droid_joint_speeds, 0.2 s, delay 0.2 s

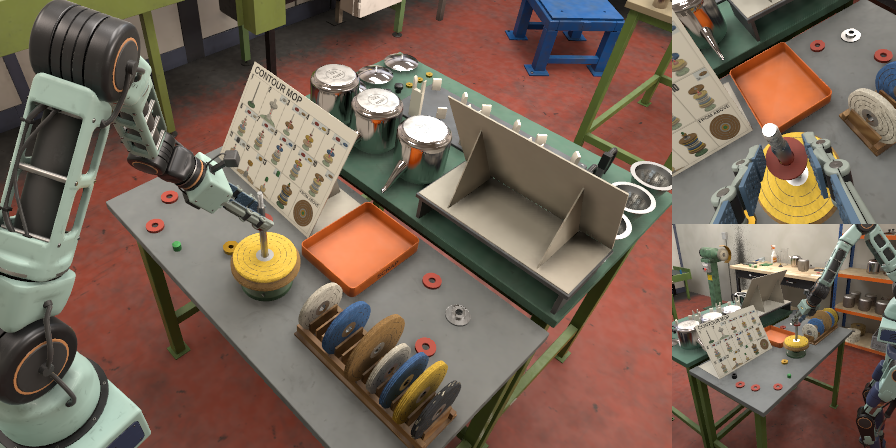R joints -6 34 24 122 -93 44 136, 543 94 224, 55 -32 -77, -49 -87 1, 44. Torso joints 435. Base. Camera -34 -514 1046, 57 40 -71, 61 -79 4

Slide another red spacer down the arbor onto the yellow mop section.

[0.01, 0.42, 0.00, -0.07, -0.44, 0.14, 0.42, 0.75, -0.004, 0.000, 0.000, 0.00]
